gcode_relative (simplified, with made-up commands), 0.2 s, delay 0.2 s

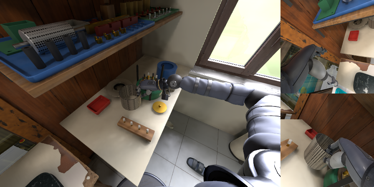R 544 -120 136, 20 32 -93, 50 78 38, 0, tips 15 40 124, 24 52 125, 7 54 125, -10 43 56, -22 42 51. L 300 399 432, 0 0 -100, -100 0 0, 96, tips 15 12 123, 21 -106 124, 4 -106 125, -13 -107 122, -28 -104 102. Base. Head -13 46. Camera 129 -19 591, 68 -16 -72, -23 -97 0

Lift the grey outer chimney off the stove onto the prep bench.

T1 G91 G1 X-0.6 Y0.4 Z-12.1 A0.1 B0.0 C0.3 S0.0
T1 M100 (thumb) -0.1 -1.8 1.5
